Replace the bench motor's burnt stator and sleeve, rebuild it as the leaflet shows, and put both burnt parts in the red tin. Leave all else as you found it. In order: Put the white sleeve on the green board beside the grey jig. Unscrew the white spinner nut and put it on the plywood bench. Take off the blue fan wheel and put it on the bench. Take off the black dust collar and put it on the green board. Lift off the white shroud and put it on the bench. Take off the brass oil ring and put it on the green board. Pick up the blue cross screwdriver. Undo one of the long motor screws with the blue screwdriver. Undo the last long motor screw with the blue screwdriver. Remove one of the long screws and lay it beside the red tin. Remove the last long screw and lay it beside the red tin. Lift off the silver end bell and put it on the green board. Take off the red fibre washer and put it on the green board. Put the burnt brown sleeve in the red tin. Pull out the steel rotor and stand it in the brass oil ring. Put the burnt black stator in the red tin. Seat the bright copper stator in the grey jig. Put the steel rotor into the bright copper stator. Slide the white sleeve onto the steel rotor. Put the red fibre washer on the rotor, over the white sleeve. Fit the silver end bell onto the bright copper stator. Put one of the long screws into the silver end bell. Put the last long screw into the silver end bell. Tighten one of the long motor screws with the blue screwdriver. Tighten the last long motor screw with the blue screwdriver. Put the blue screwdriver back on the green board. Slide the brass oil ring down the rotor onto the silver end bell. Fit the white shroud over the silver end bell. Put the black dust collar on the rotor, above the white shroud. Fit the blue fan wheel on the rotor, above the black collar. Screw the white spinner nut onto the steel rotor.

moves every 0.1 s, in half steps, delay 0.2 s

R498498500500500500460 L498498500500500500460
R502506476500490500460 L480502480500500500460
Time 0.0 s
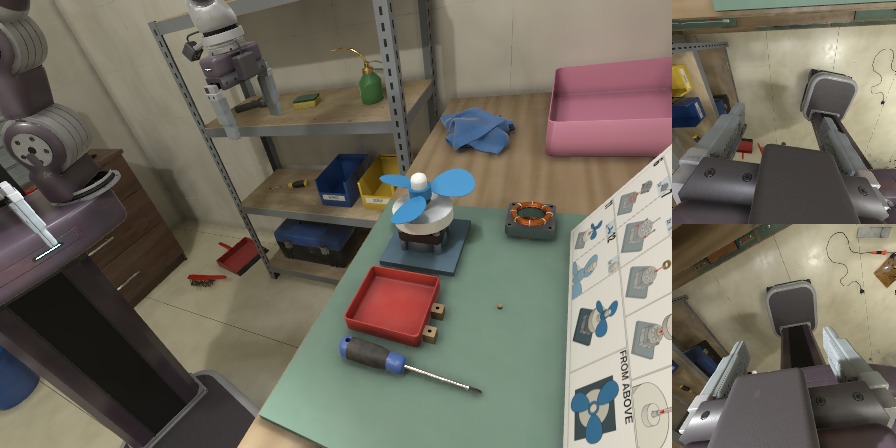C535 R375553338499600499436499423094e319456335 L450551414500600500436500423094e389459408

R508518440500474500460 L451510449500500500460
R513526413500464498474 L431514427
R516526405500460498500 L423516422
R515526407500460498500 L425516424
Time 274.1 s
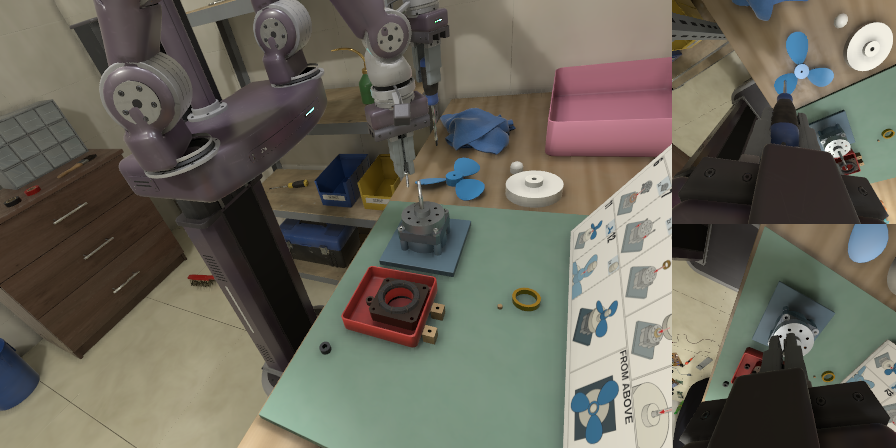C535 R512586399499600500597501523008e473469394 L537562452500600500542500409029e490454466

hold
hold
R500510500
R501520502499500498500
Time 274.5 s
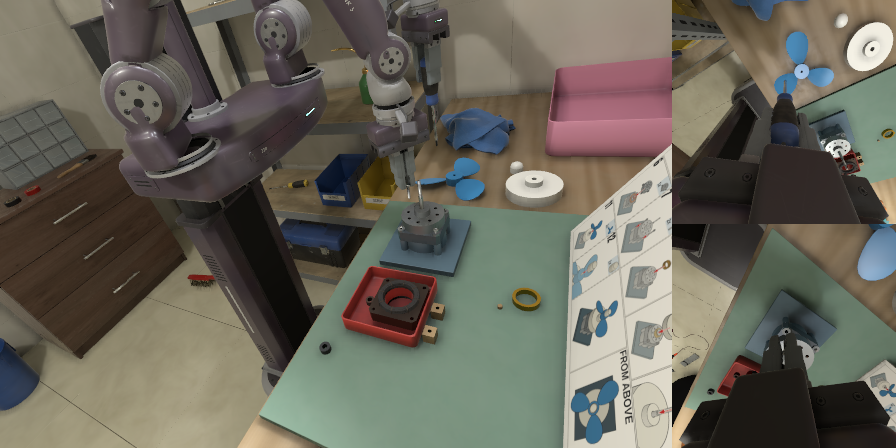C535 R511591401500600500595500530008e477474396 L537562452500600500542500409029e490454466

R499526503498500497500
R497524502
R497514499
R497506499499500498500
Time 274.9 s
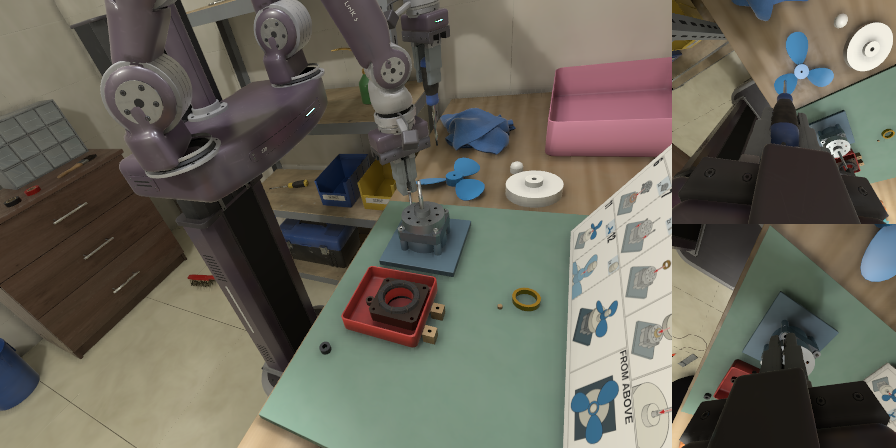C535 R512596401501600499595499530008e478476397 L537562452500600500542500409029e490454466

R497506499
R497508499
R498510501
R498512501
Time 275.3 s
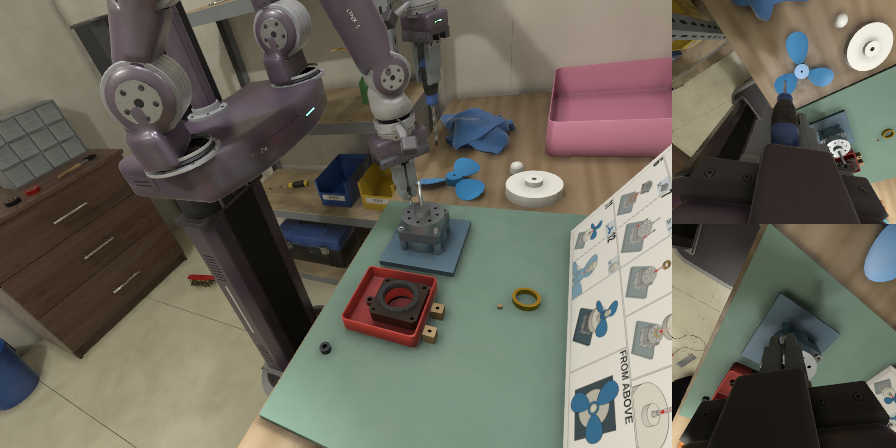C535 R512598401502600499595499530008e480478397 L537562452500600500542500409029e490454466

R497514499
hold
hold
hold
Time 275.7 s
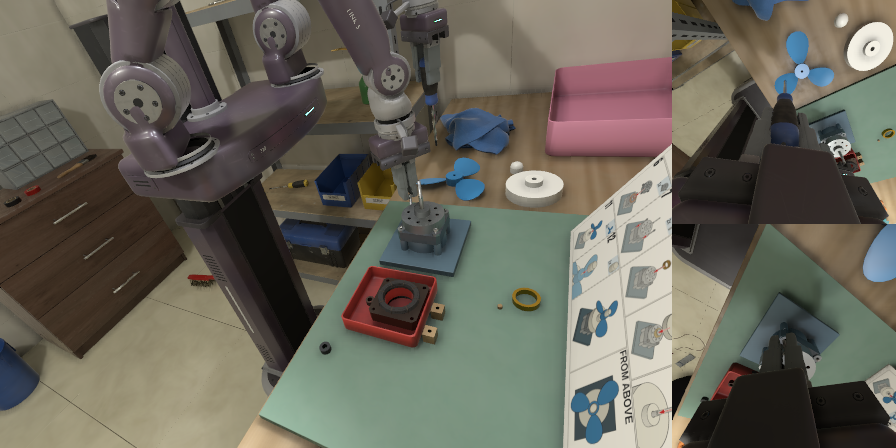C535 R512598401502600498595498530008e480479398 L536562452500600499542500409029e490454466

R495500498
R495486498
R497472499
R497466499
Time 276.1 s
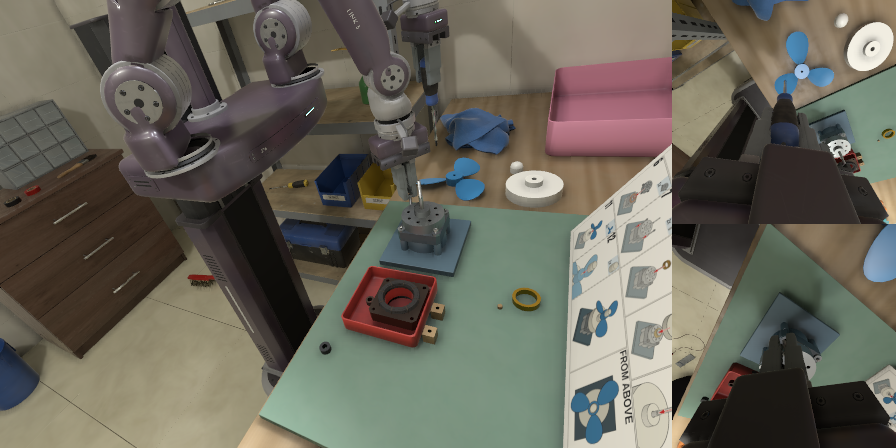C535 R512598401502600499595499530008e480478397 L537562452500600500542500409029e490454466

R496478500
hold
hold
hold
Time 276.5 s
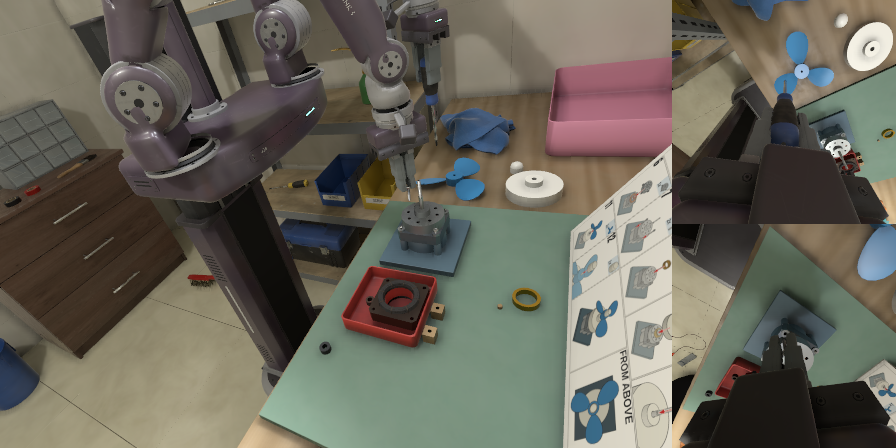C535 R512593401502600499595499530008e477475397 L536562452500600500542500409029e490454466

R499514498501500502500
R499526498500500504500
R498522497
R499510498
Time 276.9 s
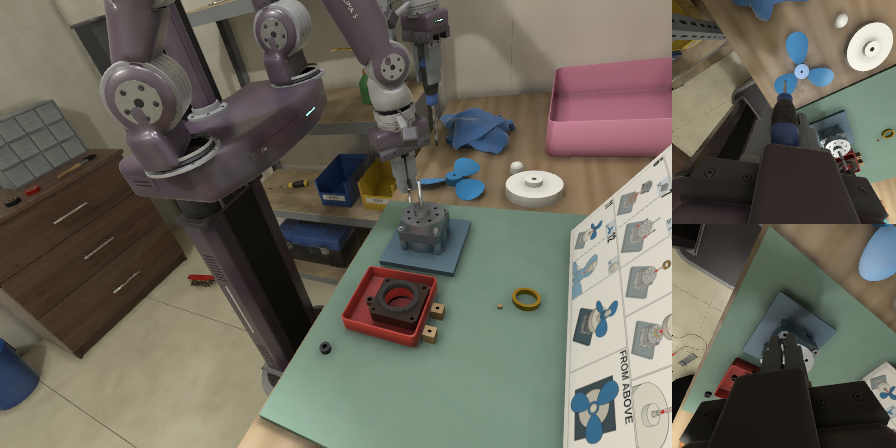C535 R512596401500600499595500530008e479477397 L537562452500600500542500409029e490454466

R497506499
R496508500
R497510499
R497512499
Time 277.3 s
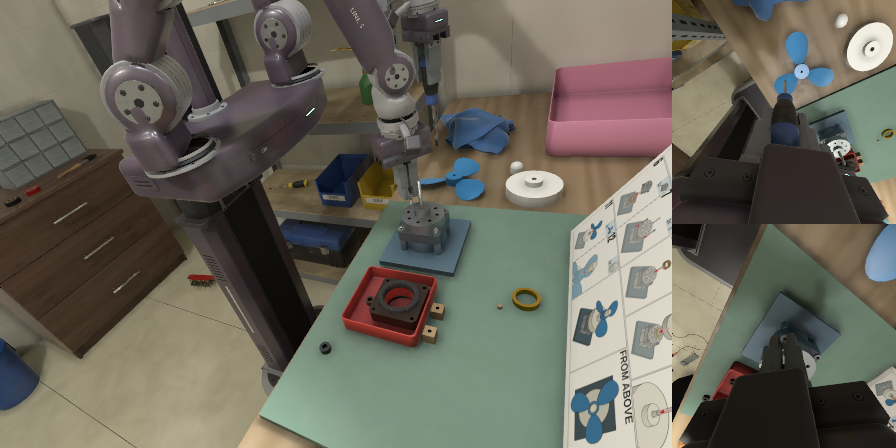C535 R512598401500600499595501530008e480479397 L537562452500600500542500409029e490454466

hold
hold
R497498499
R496486500
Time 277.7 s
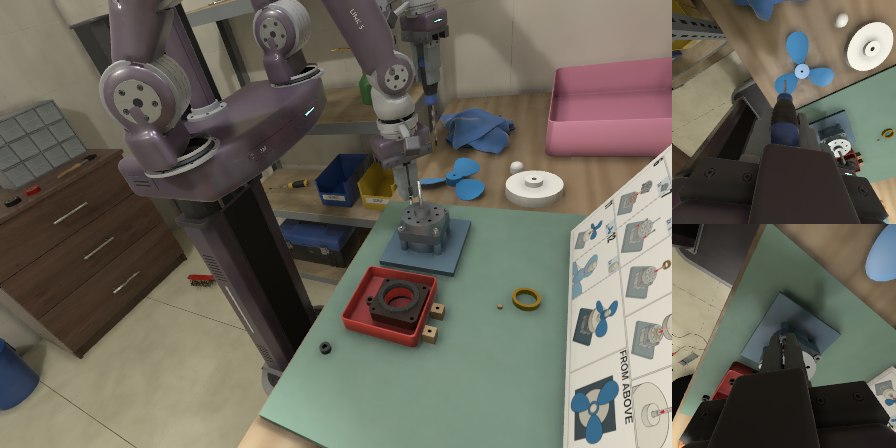C535 R512598401500600498595500530008e480479397 L536562452500600499542500409029e490454466

R497472499
R497466499
R497478499
hold
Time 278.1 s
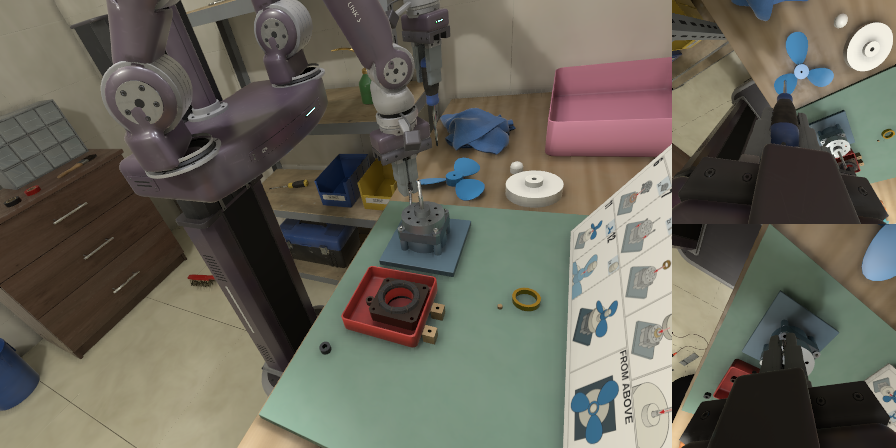C535 R512595401500600499595500530008e479477397 L537562452500600500542500409029e490454466

R497498499
hold
R497500499502500499500
R497514499510500497500
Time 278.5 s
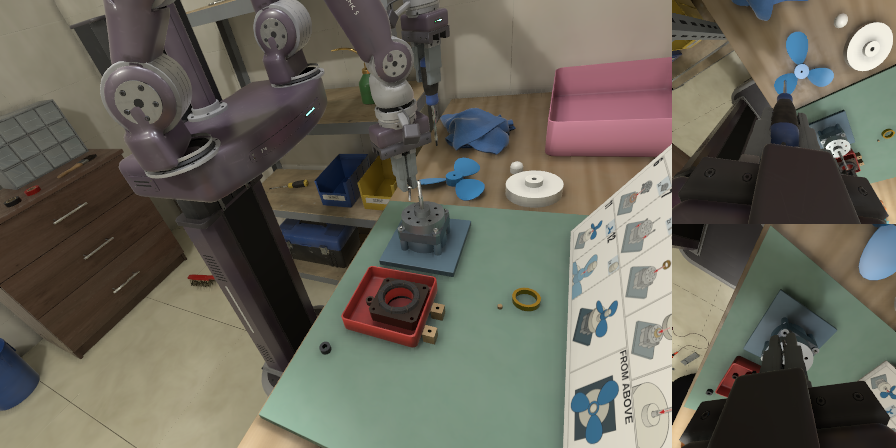C535 R512593401500600499595501530008e478475397 L537562452500600500542500409029e490454466

R496524498516500496500
R498520497512500498500
R499510498
R498506501
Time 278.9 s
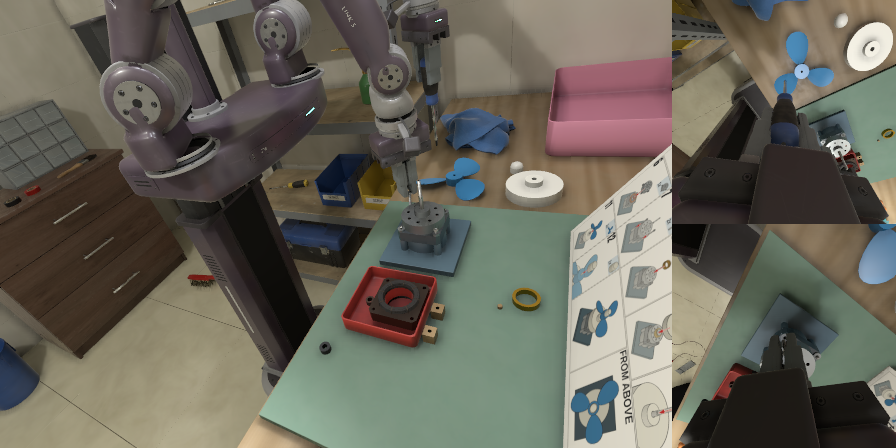C535 R512596401501600506595497530008e479477395 L537562452500600499542500409029e490454466

R498508501
R497510499
R497510499
hold
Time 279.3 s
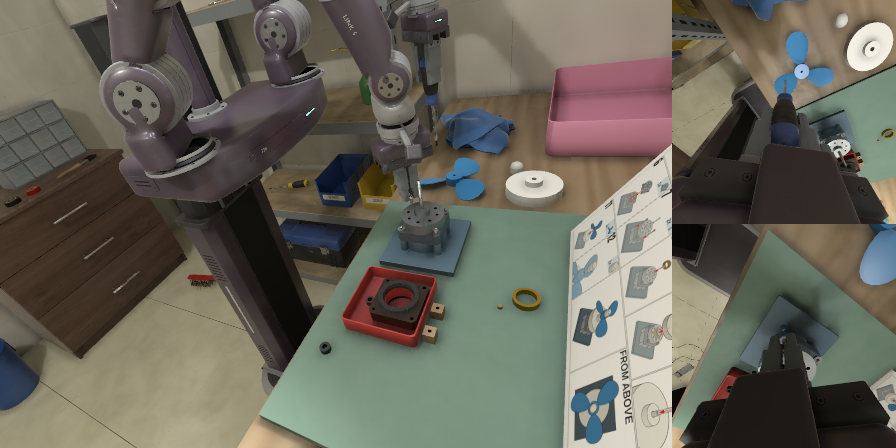C535 R512599401501600507595497530008e480479394 L537562452500600500542500409029e490454466

hold
hold
R497510499
R497522499
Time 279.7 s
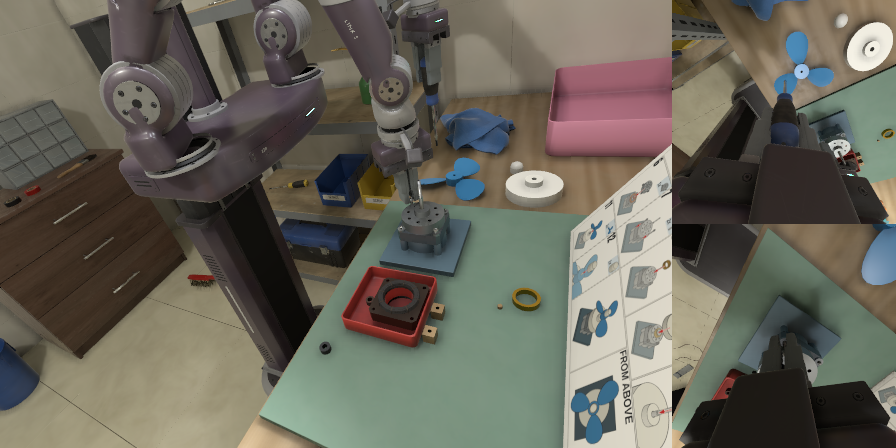C535 R512599401501600507595497530008e481480394 L537562452500600500542500409029e490454466

R497522499
R497518499
hold
R497516499
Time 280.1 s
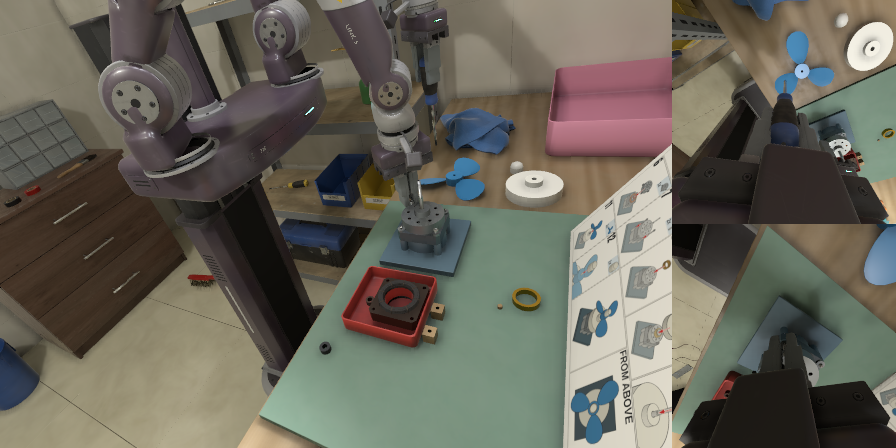C535 R512601401502600507595496530008e482481394 L536562452500600499542499409029e490454466

hold
hold
R497500499
R497486499
R499470498
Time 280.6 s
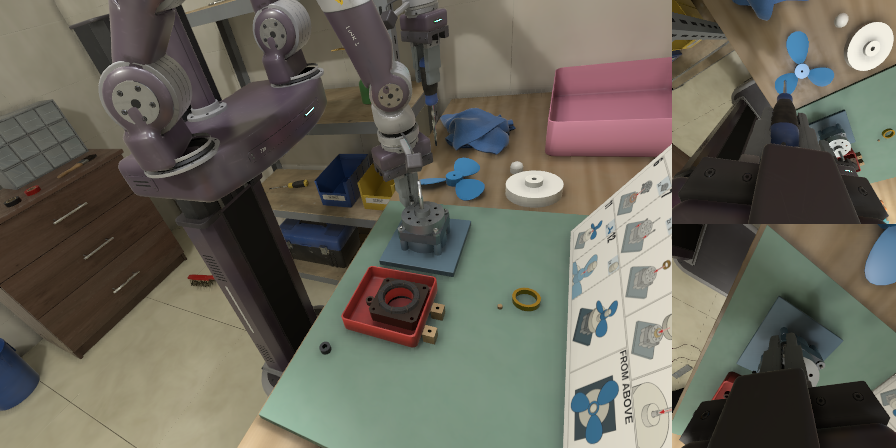C535 R512602401502600507595496530008e482482394 L536562452500600499542500409029e490454466

R497462499
R496462500
R497466502
R498480501
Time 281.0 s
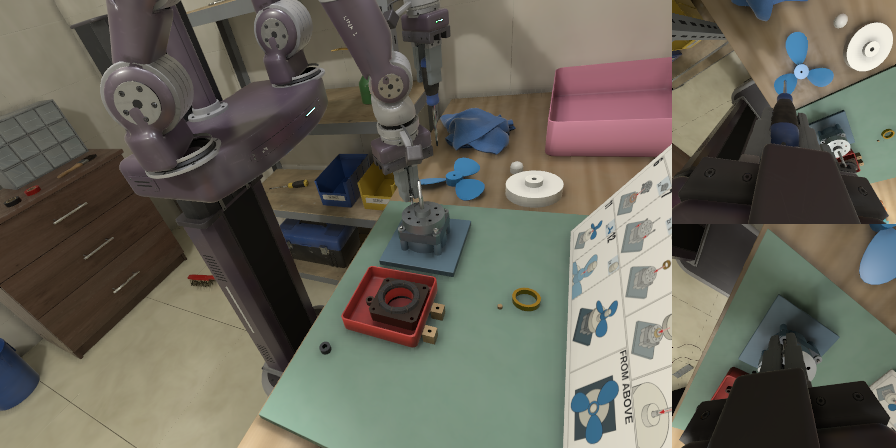C535 R512596401501600507595496530008e478477394 L537562452500600500542500409029e490454466

hold
R499498498
hold
R497502499499500498500
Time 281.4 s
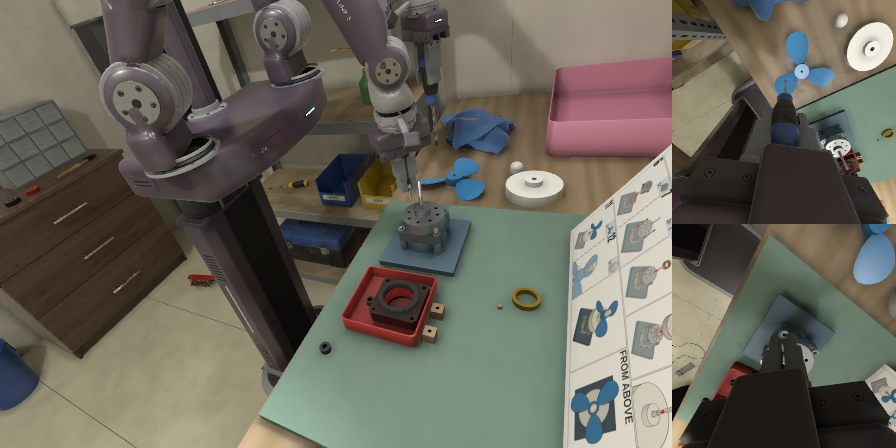C535 R512593401501600507595497530008e477475394 L537562452500600500542500409029e490454466

R496518500494500494500
R497532502489500493500
R498526504
R498512501
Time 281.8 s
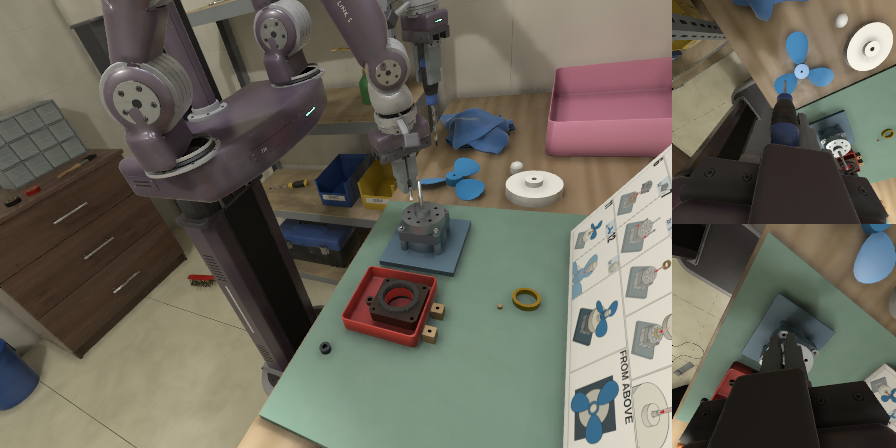C535 R512594401503600506595496530008e478476394 L537562452500600500542500409029e490454466

R497506499
R497508499
R497510499
R497510499499500498500
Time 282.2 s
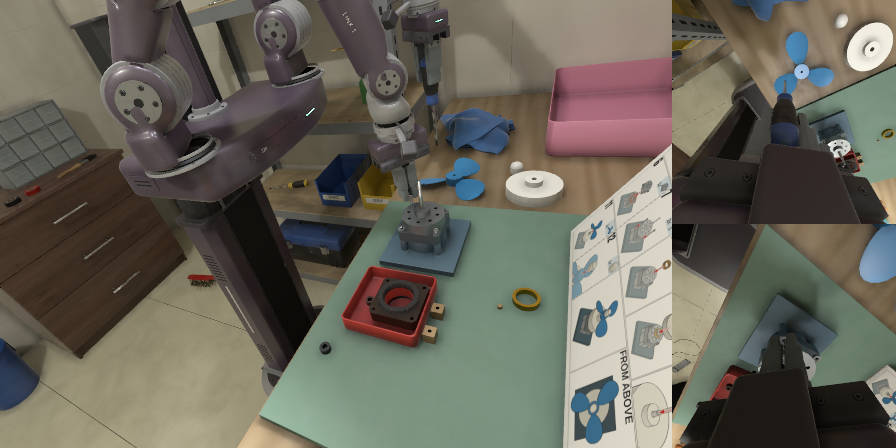C535 R512598401505600502595495531008e479478396 L537562452500600500542500409029e490454466

hold
hold
hold
R497508499
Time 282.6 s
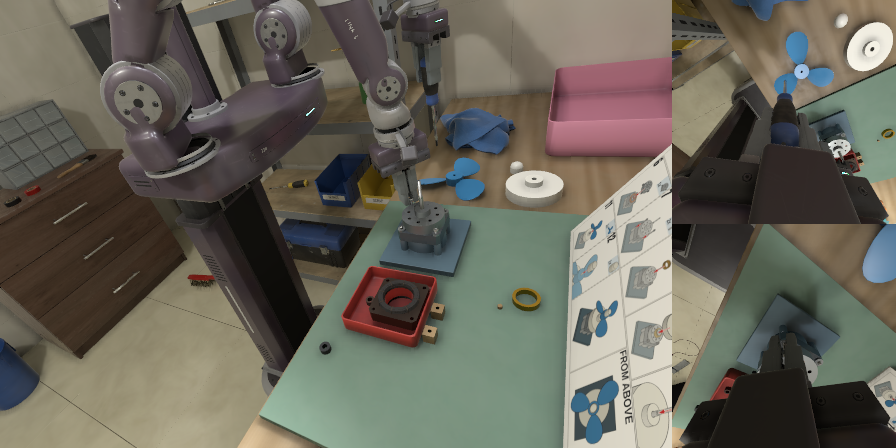C535 R512601401505600502595495530008e480480396 L537562452500600500542500409029e490454466

R497516499
R497516499
R500510500
hold
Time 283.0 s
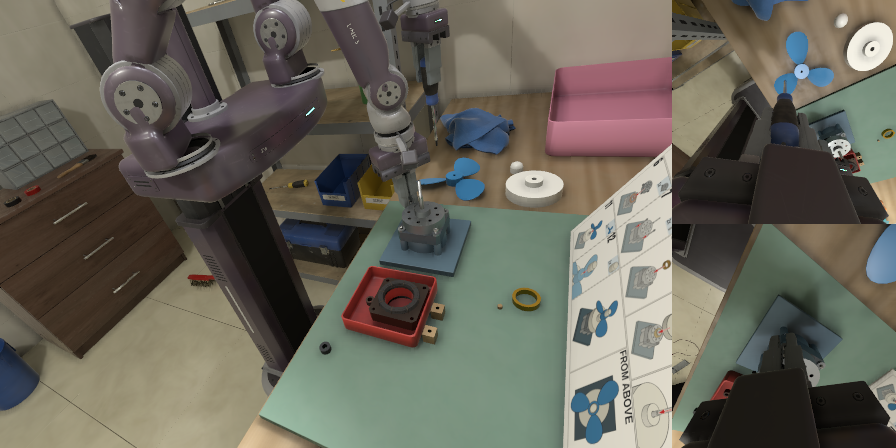C535 R512603401505600502595495531008e481481396 L537562452500600500542500409029e490454466

hold
hold
R497500499500500500511
hold
hold
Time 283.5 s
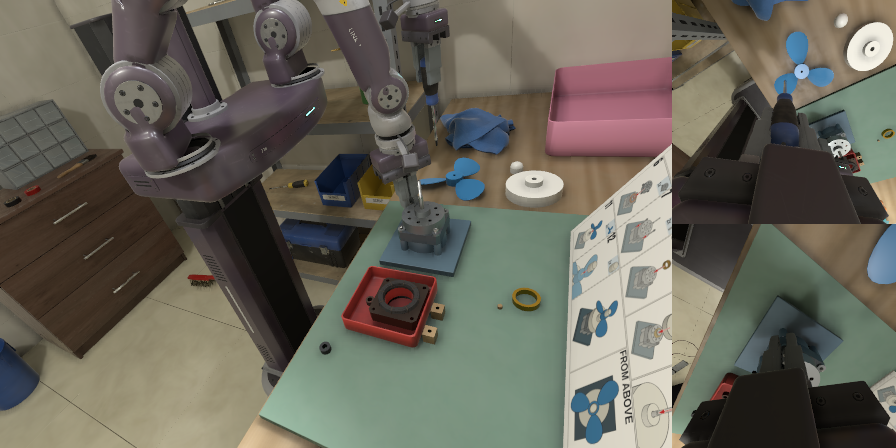C535 R512604401505600502595495531008e482482397 L537562452500600500542500409029e490454466

hold
hold
hold
R497476499
R497436499
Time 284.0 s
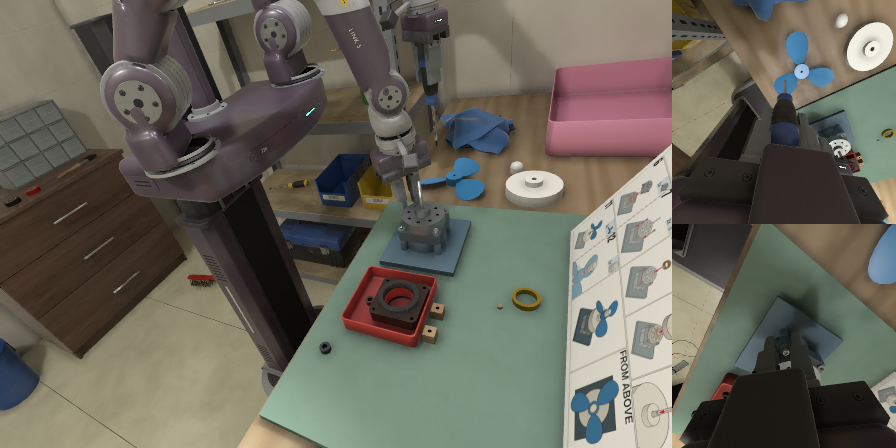C535 R512604401505600502595495531019e482483397 L537562452500600500542500409029e490454466

R493410488502506499540 L486494476500482500500
R483406466504516500540 L470488434500452500500
R473418440509524500540 L457484403502432499500
R466432420511532499539 L451484390500424500500
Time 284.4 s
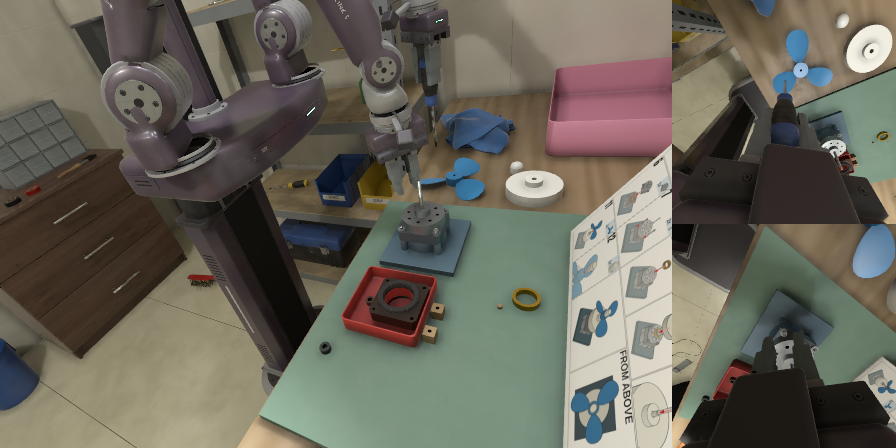C535 R511591400506600502596494528040e476474395 L535561449500600500550500413029e490454465

R462450409512538500500 L451486390498422501500
R462468404512542500500 L454486395496422500500
R460480401513544502500 L457486396497422499500
R456486398513544502500 L457492396498422501500
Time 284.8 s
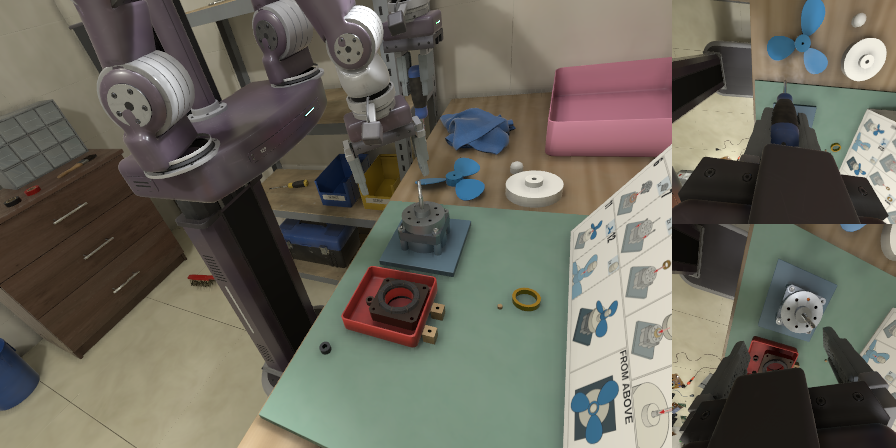C535 R505578383508599509600491503094e464463384 L526559426500600501588500452029e486453458

R455486397513542502500 L454500395498422501500
R456486398514542504500 L454508395497422499500
R457486400514542504500 L464510419497438499500
R457486400513542507500 L481506462
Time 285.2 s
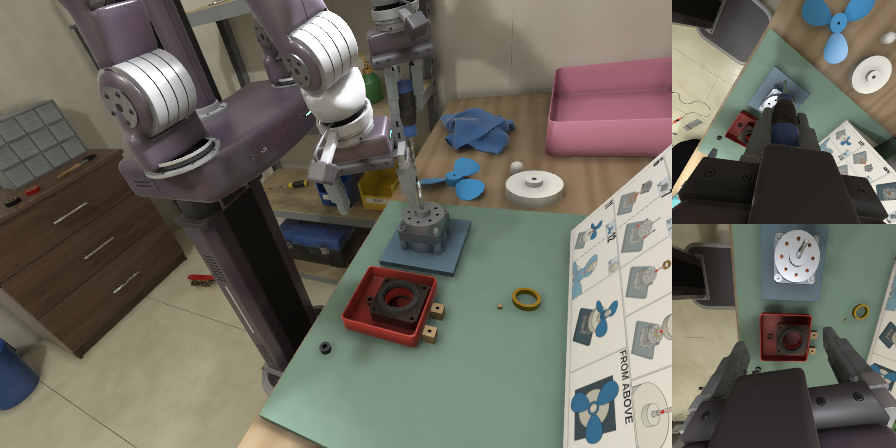C535 R496575362512598517596493472094e456461372 L517558404500600501600500507029e485455448

R466488423510534506500 L493500492498492501500
R481494462504518502500 L499498503498498501500
hold
hold
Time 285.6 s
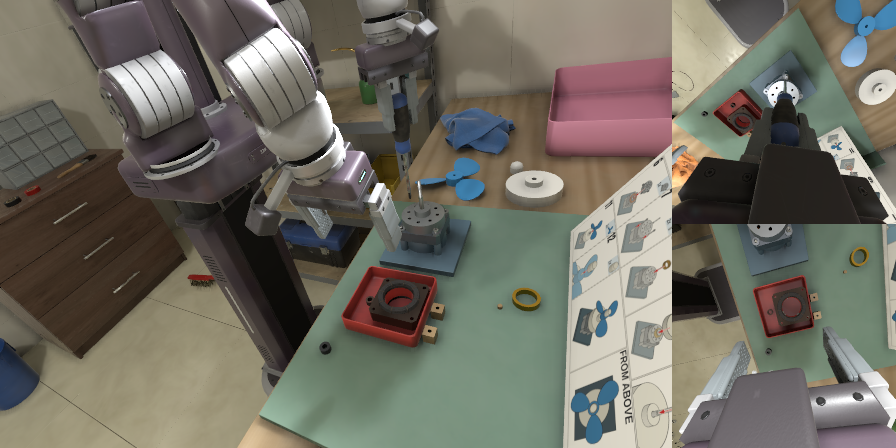C535 R488573344514596523585500447094e451461360 L514559396500600500596500528029e485457442

R499498503
hold
hold
R499498503
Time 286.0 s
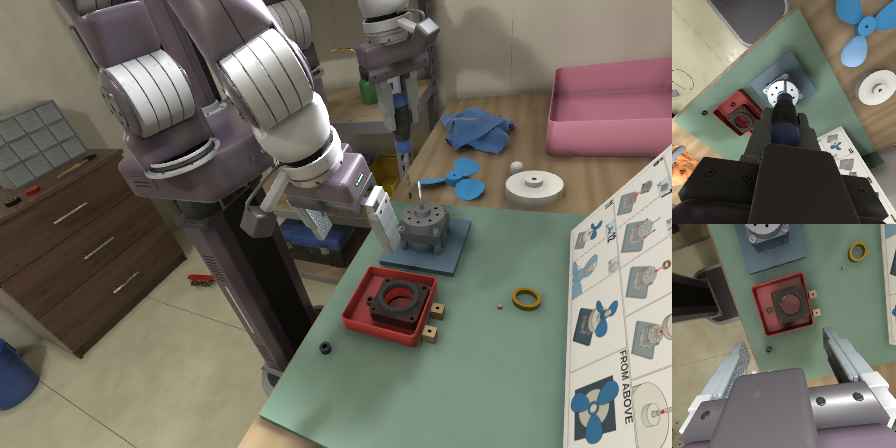C535 R489573344514597522585500447094e451461360 L514559396500600500596500528029e485457442

R500498504
hold
hold
hold
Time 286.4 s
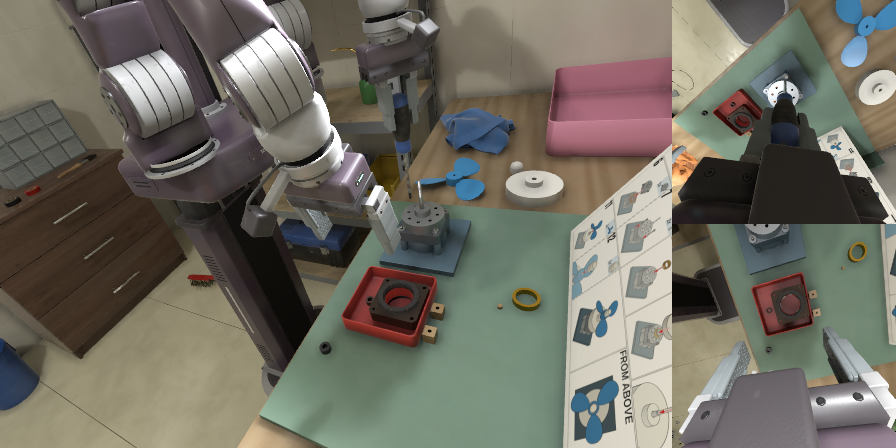C535 R489573344514597522585500447094e451461360 L514559396500600500596500528029e485457442

L498502505
L499506507
L499514507
L500520504
L499522503
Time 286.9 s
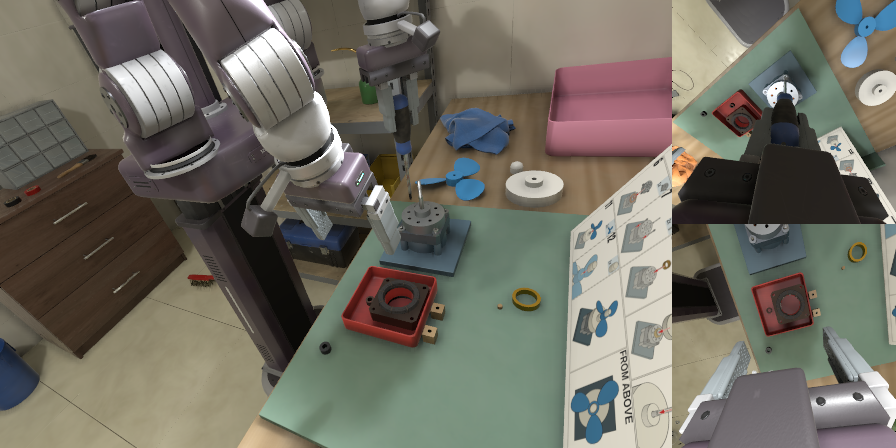C535 R489573344514597522585500447094e451461360 L514560397500600500596500528029e485458442

L498518501500506500500
L495510503500538500500
L493506504499574498500
L493506504500592500500
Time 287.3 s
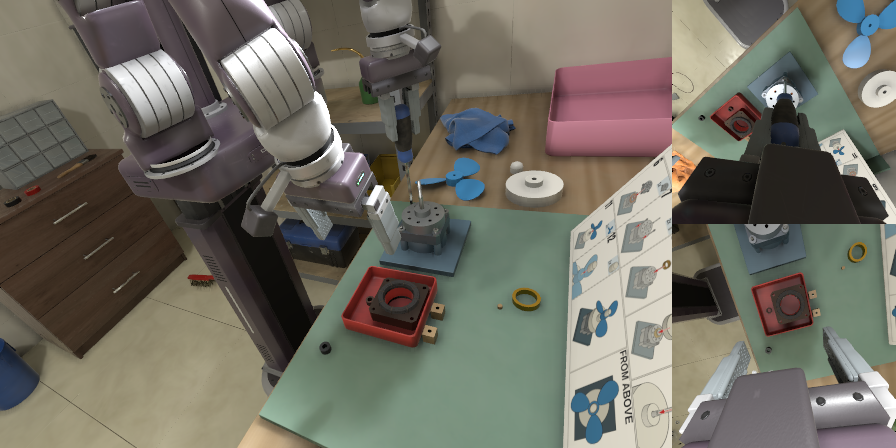C535 R489573344514597522585500447094e451461360 L514564397500600500597500523029e486459440

R501498502 L493506504500590500500
L496504505500558500500
L498504504498522501500
hold
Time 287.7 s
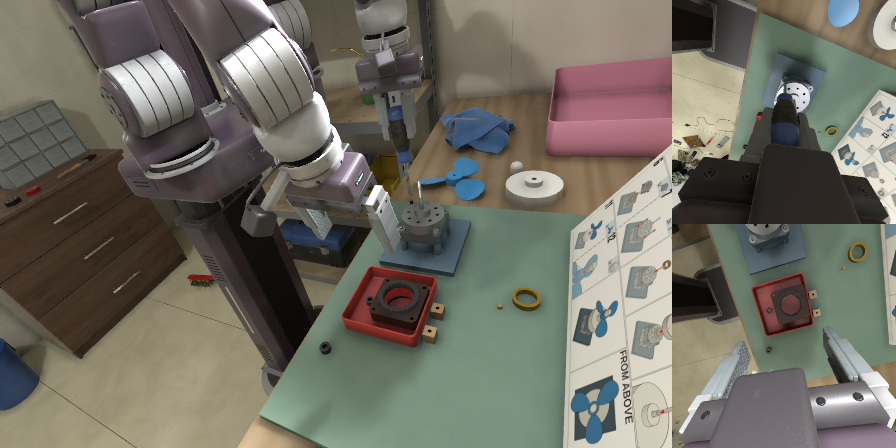C535 R489573344514597522585500447094e451461360 L513564397501600500593499463029e485459440

hold
L498504504501546502500
L494504506501594502500
L493504508500612500500
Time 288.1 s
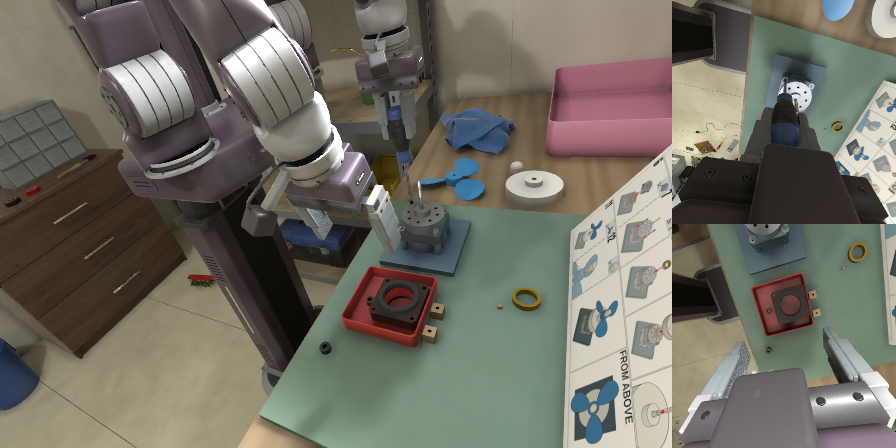C535 R489573344514597522585500447094e451461360 L513564397501600500590499456029e485459440

L494504510500616500500
L496504509501614502500
L499504510501614502500
L499504510501614502500
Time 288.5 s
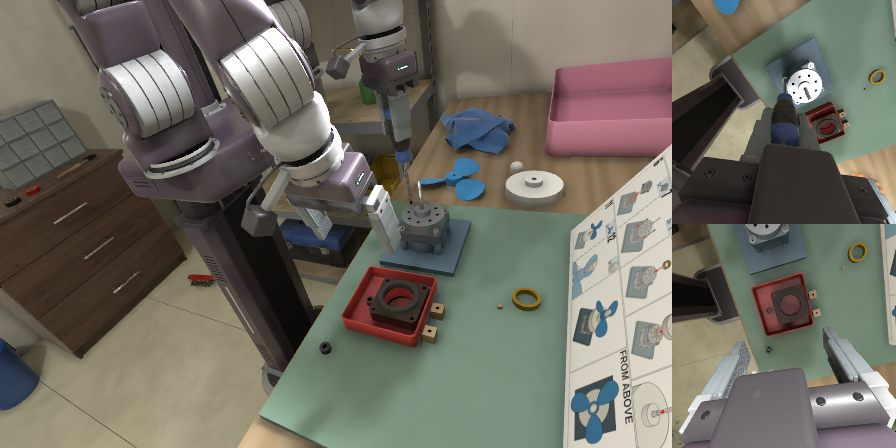C535 R489573344514597522585500447094e451461360 L512565398501600500530499405029e485459441

L500504509501616502500
L500504509501616502500
L502504508501616502500
L504504507500616500500
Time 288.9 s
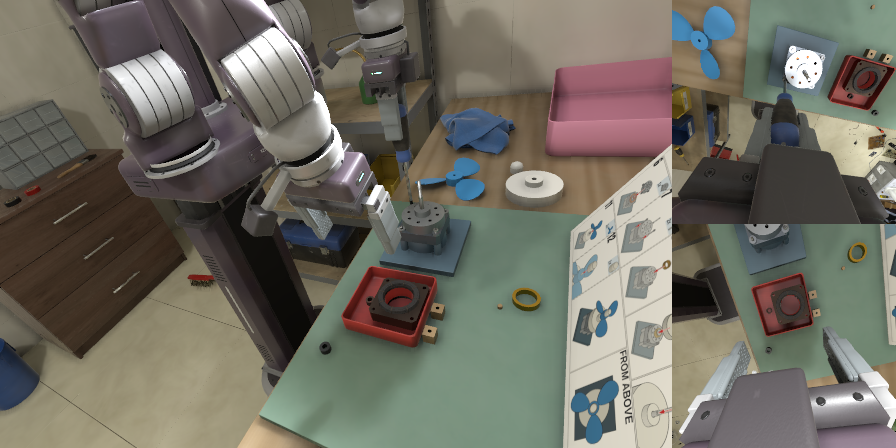C535 R489573344514597522585500447094e451461360 L512565400500600499450500414029e485458442

L504504507502616499500
L505504504502614499500
L506504503502614499500
L505504502500616500500
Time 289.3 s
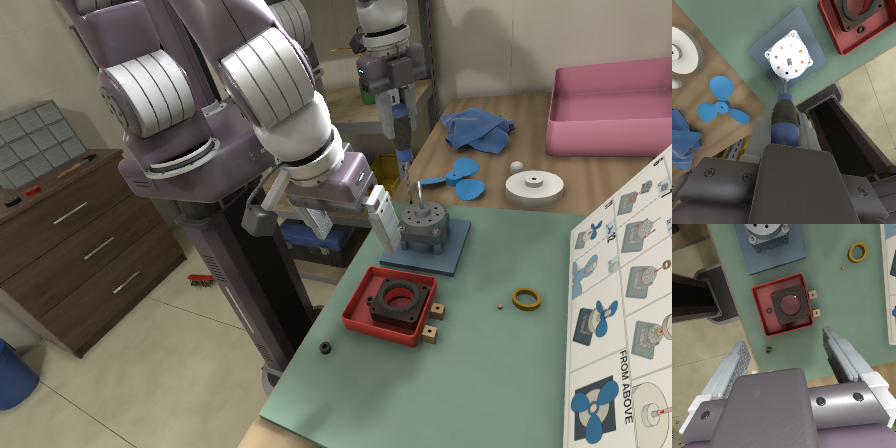C535 R489573344514597522585500447094e451461360 L513565400500600499402500480029e485458442

L504504500500616500500
L503504498502616499500
L502504496502616499500
L502504496500614500500
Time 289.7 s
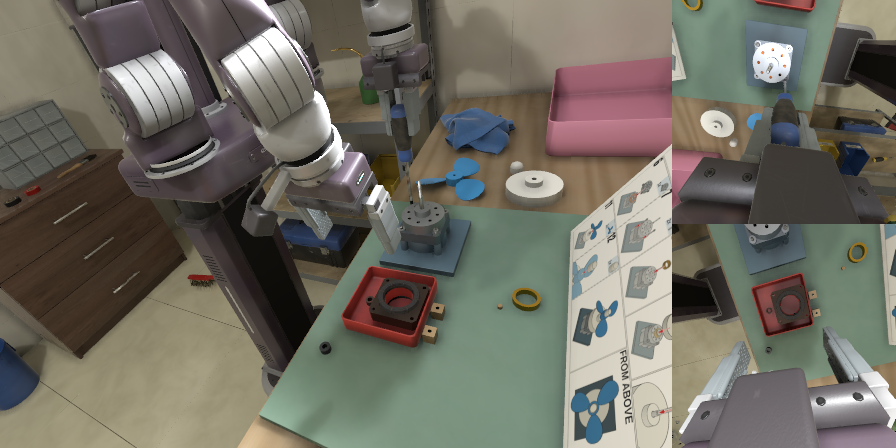C535 R489573344514597522585500447094e451461360 L515565400500600500420500560029e486459442

L501502497500606500500
L500486500499564498500
L499472503499508498500
L498474505500448500500
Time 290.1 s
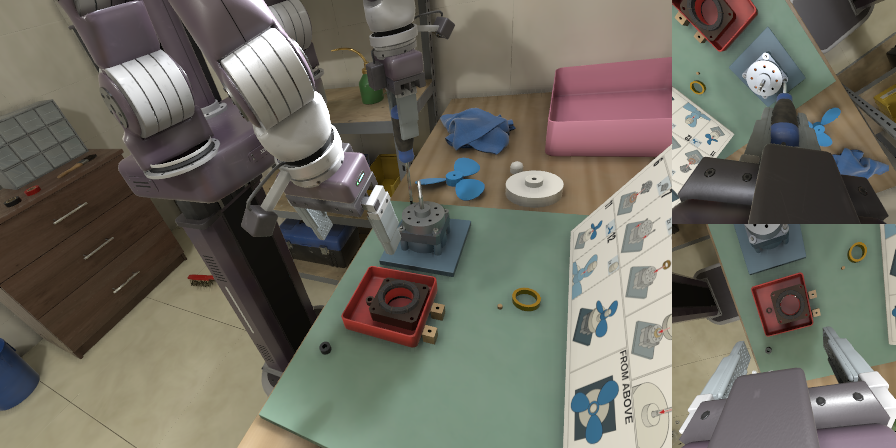C535 R489573344514597522585500447094e451461360 L515564399500600500486500599029e487459441

L496488509500404500500
L496498509500386500500
L495498507500382500500
L494498506501380502500
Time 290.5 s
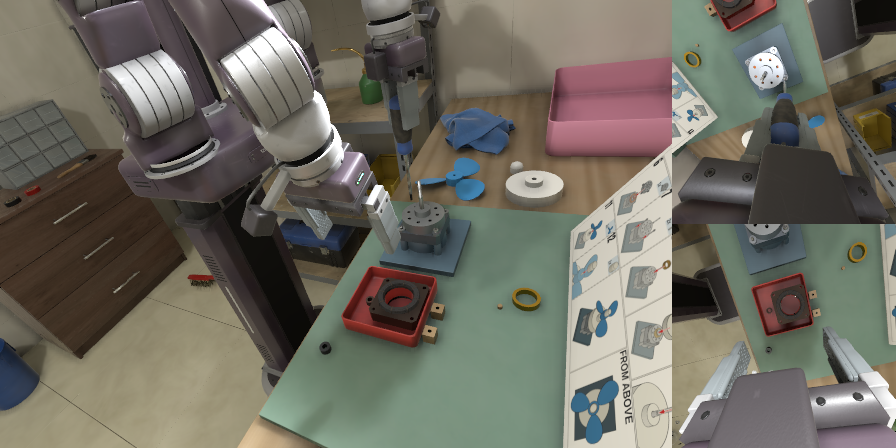C535 R489573344514597522585500447094e451461360 L515561400500600500434500575029e485457443

L491498505500380500500
L490498503500380500500
L490498503500380500500
L491498500500380500500
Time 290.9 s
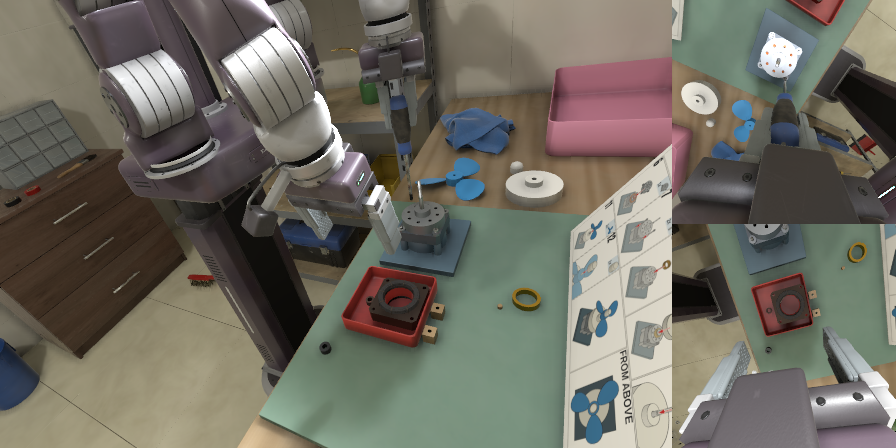C535 R489573344514597522585500447094e451461360 L514561400500600500400500508029e485457443

L493498499500380500500
L494498497498382501500
L494498497498380501500
L494498497500380500500
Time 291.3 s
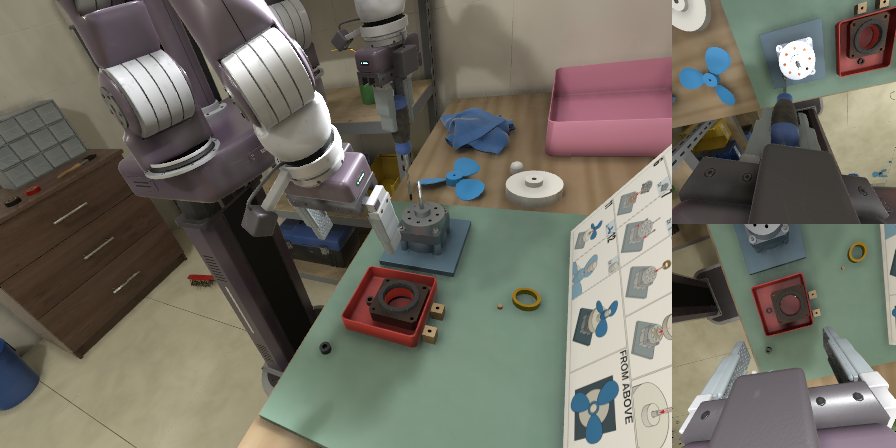C535 R489573344514597522585500447094e451461360 L513561400500600500429500429029e484457443

L495498496500380500500
L499498494500380500500
L502498495500380500500
L502498496500380500500
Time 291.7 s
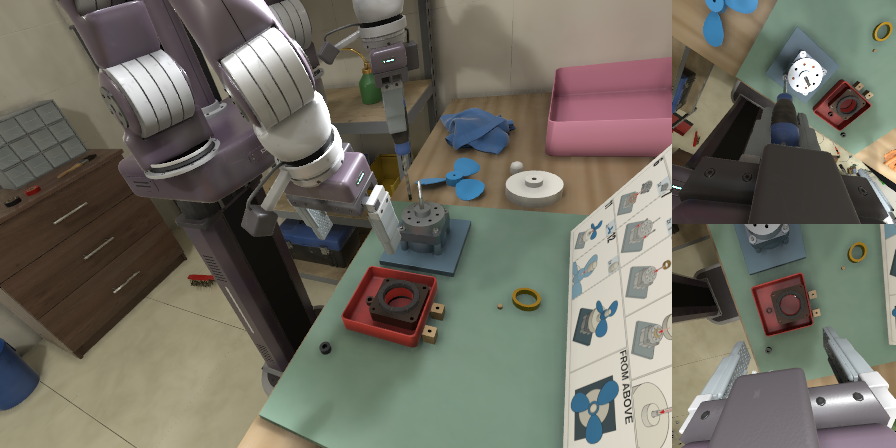C535 R489573344514597522585500447094e451461360 L512561399500600500510500400029e484457442

L503498498499380498500
L503498498499378498500
L503498498499378498500
L506498499500380500500
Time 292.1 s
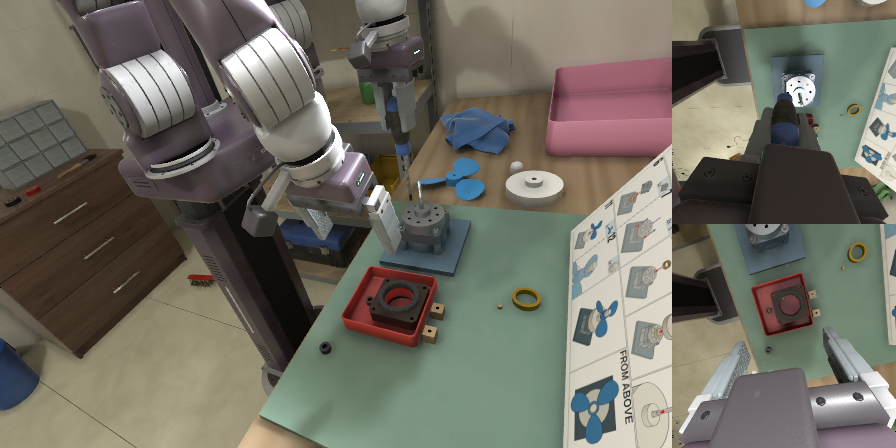C535 R489573344514597522585500447094e451461360 L513561397500600500583500444029e485457441

L507498501500388500500
L504498502500428500500
hold
L498496504499496498500
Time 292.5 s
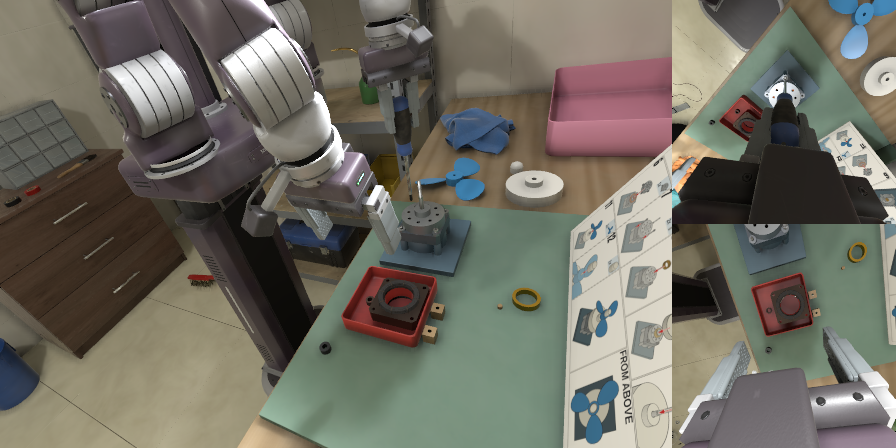C535 R489573344514597522585500447094e451461360 L514561397500600500597500523029e485458441

hold
hold
hold
hold
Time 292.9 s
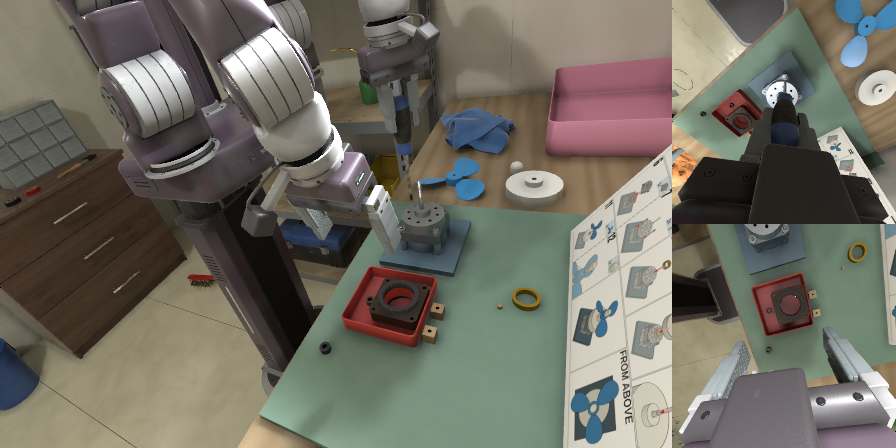C535 R489573344514597522585500447094e451461360 L514561397500600499596500527029e485457441

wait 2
L500498504
hold
L499498503
hold
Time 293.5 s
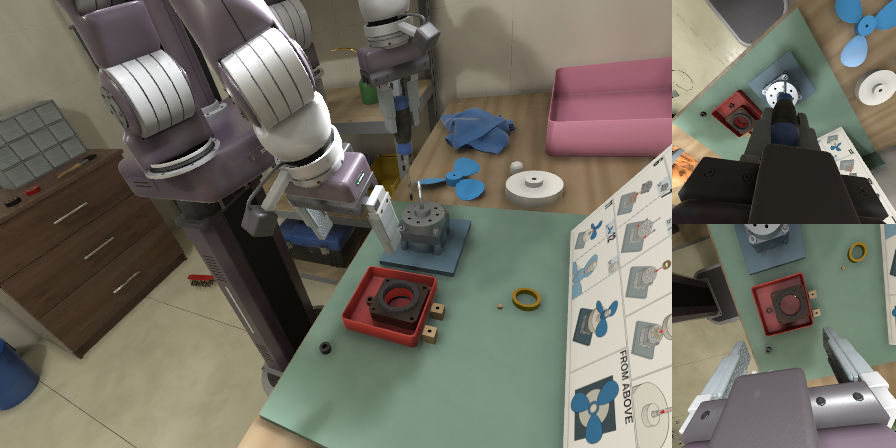C535 R489573344514597522585500447094e451461360 L514561397500600499596500527029e485457441

L497504502
L495512503
L495518503
L498520504
L499514503500512500500
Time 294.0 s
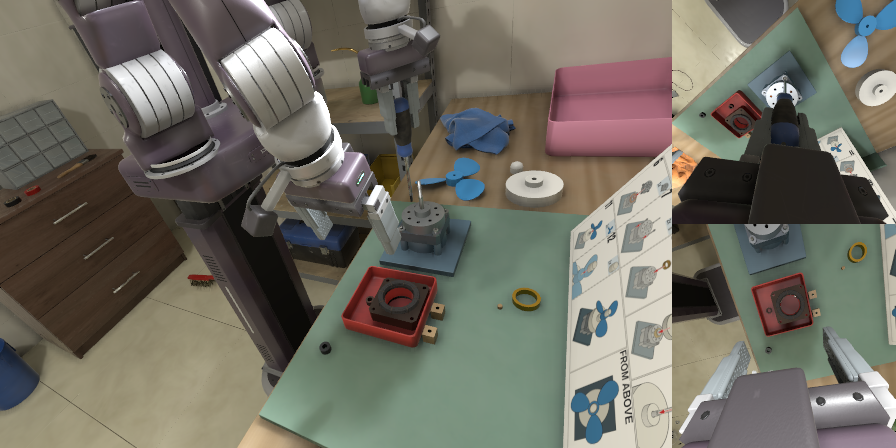C535 R489573344514597522585500447094e451461360 L514562397500600500596500527029e485458441

L497506502500534500500
L497504502500538500500
L497504502500522500500
hold
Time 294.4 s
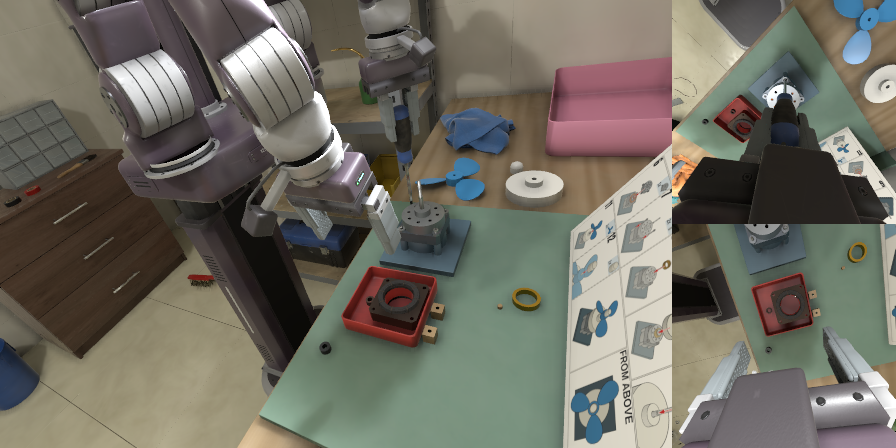C535 R489573344514597522585500447094e451461360 L514565397500600500599500516029e486459440

hold
hold
L496504505500546500500
L493504504500594500500
